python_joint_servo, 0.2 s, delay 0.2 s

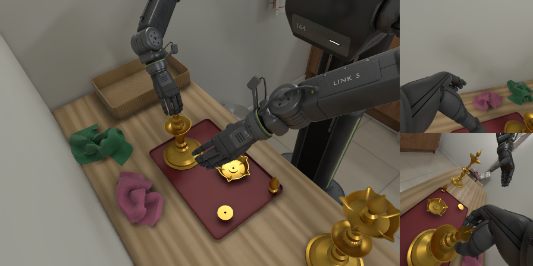R joints 89 50 -103 90 119 -53 -57, 528 -178 1085, 0 -2 -100, 12 99 -2, 36, tips 13 15 104, 18 64 105, 3 64 105, -10 64 102, -23 66 92. L joints -56 144 38 110 34 -16 141, 572 79 1178, 6 -64 -77, -100 -9 0, 81, tips 13 10 103, 18 -89 104, 3 -89 105, -11 -90 102, -24 -88 86. Torso joints 883. Base. Camera 815 431 1696, -34 -57 -75, -80 59 -8
right.servo_j([1.556, 0.881, -1.795, 1.569, 2.085, -0.918, -0.997])
right.gripper.move(0.036)
right.move_thumb(0.013, 0.015, 0.104)
right.move_index(0.018, 0.064, 0.105)
right.move_middle(0.003, 0.064, 0.105)
right.move_ring(-0.010, 0.064, 0.102)
right.move_little(-0.023, 0.066, 0.092)
left.servo_j([-0.984, 2.510, 0.669, 1.915, 0.600, -0.284, 2.455])
left.gripper.move(0.081)
left.move_thumb(0.013, 0.010, 0.103)
left.move_index(0.018, -0.089, 0.104)
left.move_middle(0.003, -0.089, 0.105)
left.move_ring(-0.011, -0.090, 0.102)
left.move_little(-0.024, -0.088, 0.086)
torso.move(0.883)
base.move(0.000, 0.000, 0.000)

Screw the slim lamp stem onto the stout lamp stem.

right.servo_j([1.507, 0.831, -1.726, 1.463, 2.174, -1.081, -1.264])
right.move_index(0.018, 0.063, 0.105)
left.servo_j([-0.982, 2.509, 0.669, 1.917, 0.601, -0.284, 2.455])
